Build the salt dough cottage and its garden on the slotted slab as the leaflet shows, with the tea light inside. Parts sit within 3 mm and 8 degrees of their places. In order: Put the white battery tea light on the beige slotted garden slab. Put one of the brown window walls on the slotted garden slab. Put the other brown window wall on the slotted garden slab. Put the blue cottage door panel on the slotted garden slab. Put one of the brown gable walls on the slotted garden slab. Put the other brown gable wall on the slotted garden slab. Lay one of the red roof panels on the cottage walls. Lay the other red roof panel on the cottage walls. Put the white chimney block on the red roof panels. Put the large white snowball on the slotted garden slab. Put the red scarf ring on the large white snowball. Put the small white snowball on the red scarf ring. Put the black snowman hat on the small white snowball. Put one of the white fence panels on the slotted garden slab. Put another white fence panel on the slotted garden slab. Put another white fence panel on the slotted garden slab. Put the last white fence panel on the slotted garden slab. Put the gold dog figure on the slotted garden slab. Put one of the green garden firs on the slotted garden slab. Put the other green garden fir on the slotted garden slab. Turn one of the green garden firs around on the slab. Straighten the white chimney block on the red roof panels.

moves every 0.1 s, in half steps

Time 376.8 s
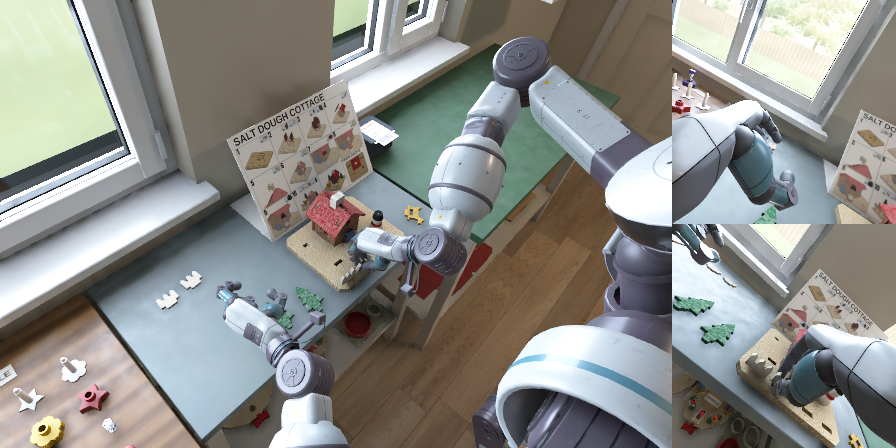C549 R530725405488596523422476558001t524549652i531573654m505570652e608623465 L466709374495545589598520496034t523479638i524404640m509445593e512707212

R502502496
R500502494
R500502494
R498502494
R497502497497500497500
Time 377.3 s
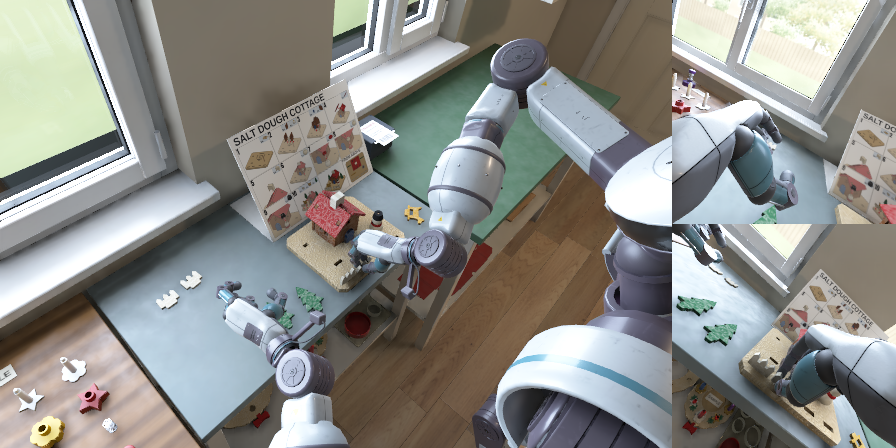C549 R530726404488596523422476558001t524549652i531572654m505570652e608624465 L466709374495545589598520496034t523479638i524404640m509445593e512707212

R496504501495500494500e499488498
R494506505488500492500
R494506508481500490500
R496504514475500492500
R497506515475498495500
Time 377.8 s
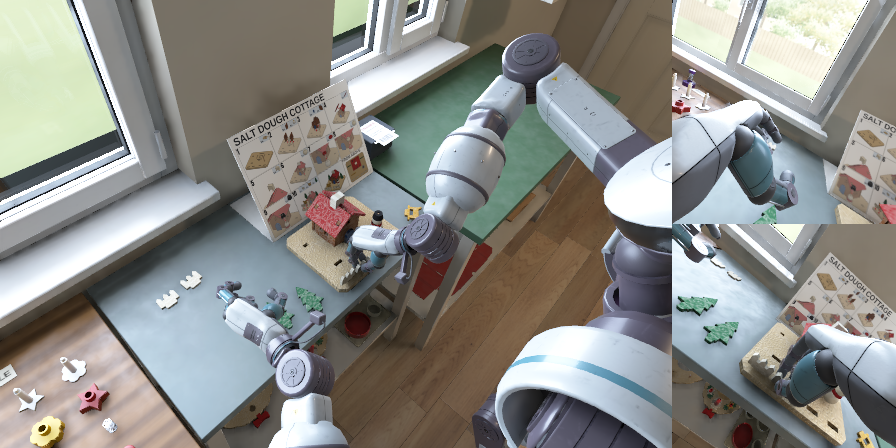C549 R529727405495599510420490560001t524549652i531572654m505570651e613622467 L466709374495545589598520496034t523479638i524404640m509445593e512707212

R498506510483498499500
hold
hold
R498500501t502516495i499490497m501494498 L497498503497506503500t501498497i500502497
Rt501505498i500497499m500498499 L494494505494512505500t501497500i500503500m500500499
